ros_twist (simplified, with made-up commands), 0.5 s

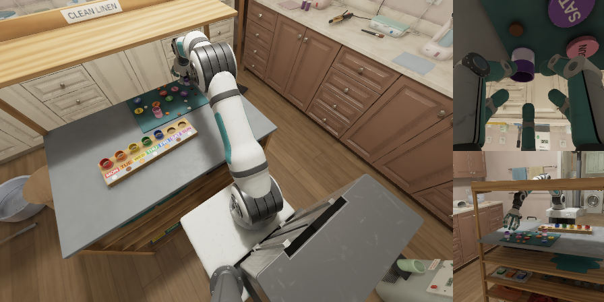R 845 -160 84, 51 -12 -85, 78 48 40, 56, tips 0 -36 146, 34 -11 147, 21 29 147, -21 29 146, -34 -11 146. Base. Camera -1 146 676, 43 -30 -85, -58 -82 0

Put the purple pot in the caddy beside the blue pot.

twist: {linear: {x: 0.026, y: -0.025, z: -0.001}, angular: {x: -0.01, y: -0.02, z: 0.01}}
gripper: {position: 0.056}
thumb: {thumb_x: 0.000, thumb_y: 0.000, thumb_z: 0.000}
index: {index_x: 0.000, index_y: 0.000, index_z: 0.000}
middle: {middle_x: 0.000, middle_y: 0.000, middle_z: 0.000}
ring: {ring_x: 0.000, ring_y: 0.000, ring_z: 0.000}
little: {little_x: 0.000, little_y: 0.000, little_z: 0.000}
cmd_vel: {linear: {x: 0.000, y: 0.000}, angular: {z: 0.000}}
